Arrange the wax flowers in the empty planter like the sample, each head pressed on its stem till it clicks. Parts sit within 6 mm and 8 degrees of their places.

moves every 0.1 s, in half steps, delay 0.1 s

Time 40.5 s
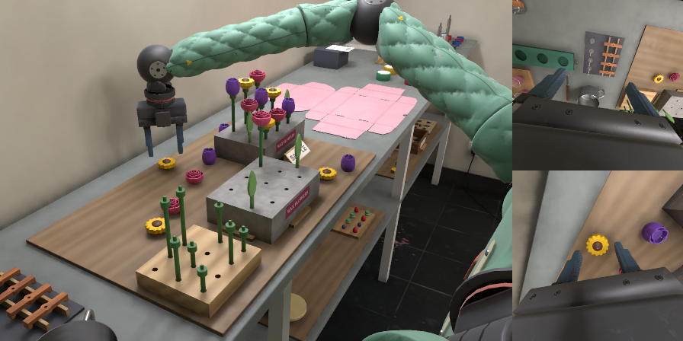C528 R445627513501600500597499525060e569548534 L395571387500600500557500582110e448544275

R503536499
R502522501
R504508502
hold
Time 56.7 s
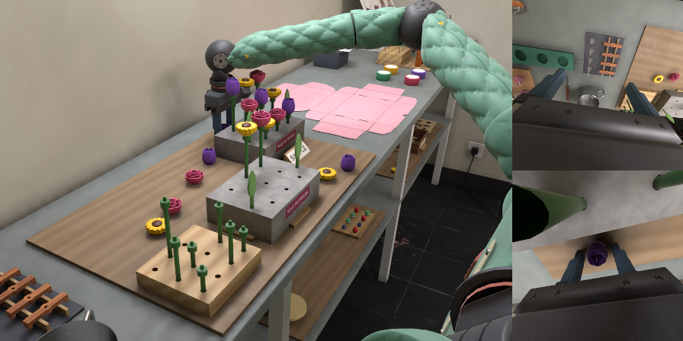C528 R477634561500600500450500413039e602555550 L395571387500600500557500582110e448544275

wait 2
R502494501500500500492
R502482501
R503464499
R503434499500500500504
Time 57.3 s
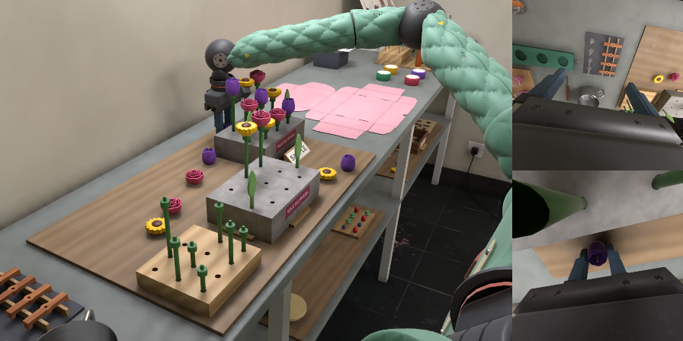C528 R477633561500600500450500413032e602555550 L395571387500600500557500582110e448544275

R503410499e486470487
R500402500e485466484
R500408496e483472485
R497430483500492500500e479482488
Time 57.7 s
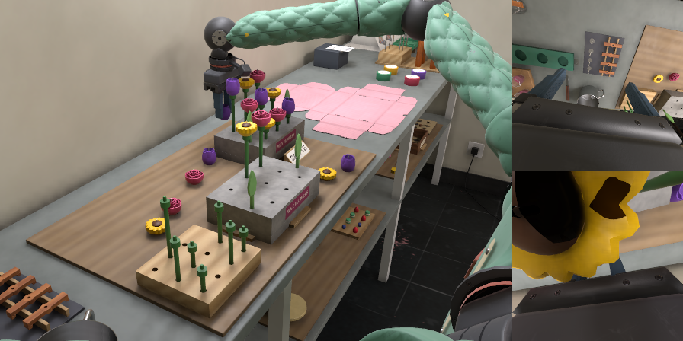C528 R477617561500600500450500413031e603548548 L395571387500600500557500582110e448544275

R492442465500482500500
R486456445500472500500
R481460427500466500500
R480466420500464500500
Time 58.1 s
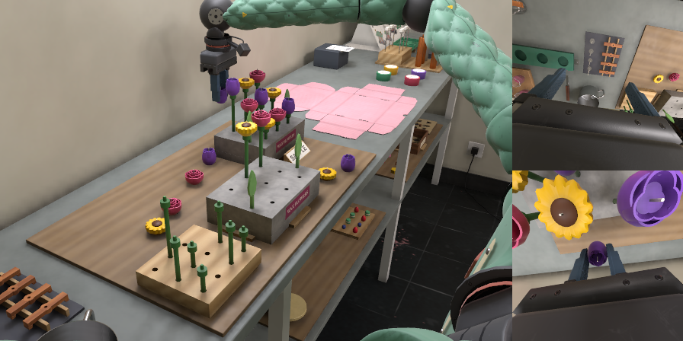C528 R474604552500600500463500407031e601542545 L395571387500600500557500582110e448544275

R479470417498462499500e461490484
R482476416498460499500e461492484
R483480419500462500500e460494486
R484482417499460502500e462496487
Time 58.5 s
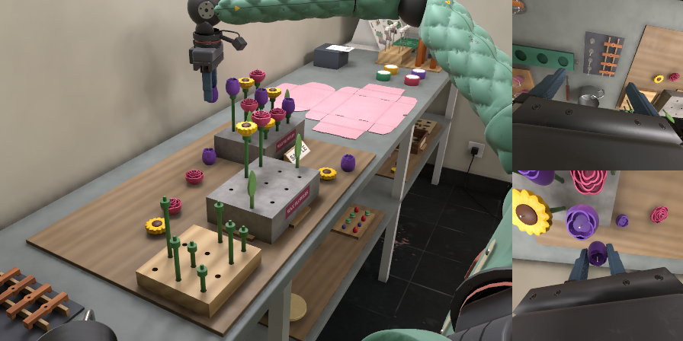C528 R470599535501600500490500401031e597539542 L395572387500600500557500582110e448544275

R486480418499460502500
R487482419498462499500
R487482419498462499500
R489486420500462500500
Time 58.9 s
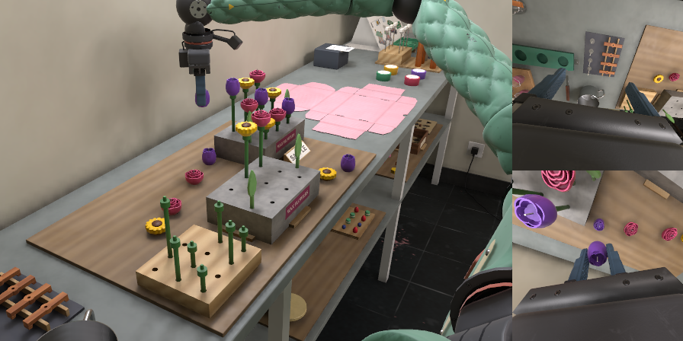C528 R467596520500600500515500401031e593538540 L395571387500600500557500582110e448544275

R490486418500462500500
R491486421500462500500e458496482
R492486419497460501500e458494480
R492484419499462502500e457496480
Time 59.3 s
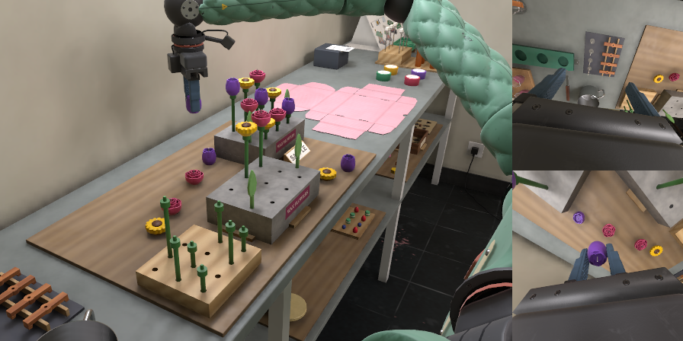C528 R464593503501600500541500409031e587536537 L395571387500600500557500582110e448544275

R494486420500462500500
R495488418500462500500
R496488419498462499500
R498488420498462499500
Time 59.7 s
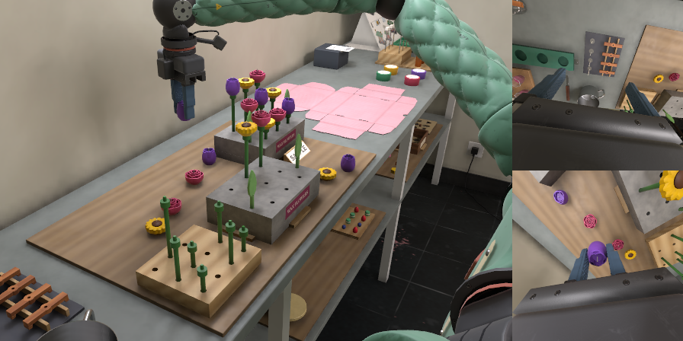C528 R462591484500600500567500426031e578534532 L395572387500600500557500582110e448544275

R497488417499460502500e454500476
R499490418499462502500e455498474
R502488417500462500500
R501488419500462500500
